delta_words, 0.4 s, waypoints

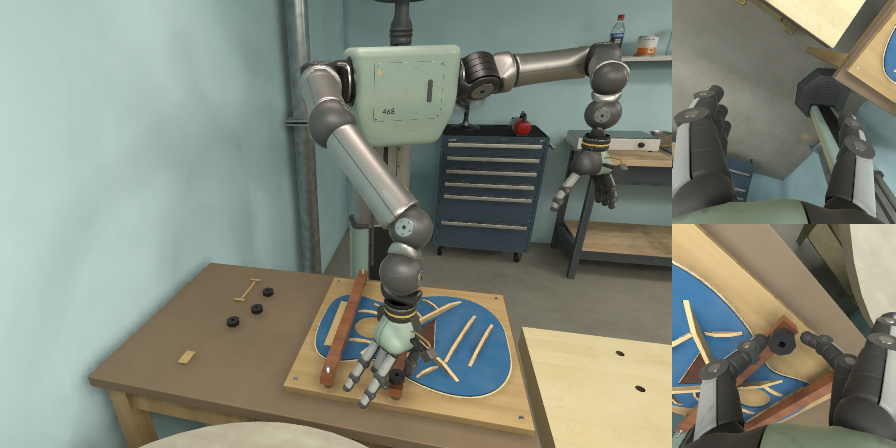R 103 591 586, 0 100 -1, -84 -1 -55, 38, tips 0 -29 144, 23 100 131, 0 27 146, -23 102 130. L 644 394 982, 0 100 1, -98 1 -17, 126, tips 0 76 145, 23 -74 147, 0 -74 147, -23 -74 147. Base. Camera 670, -1 41 91, 100 3 0

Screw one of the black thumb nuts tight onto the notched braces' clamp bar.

R away 2 tipaway 0 close 1t500500500i500502498m500499500r500500500 B500500500
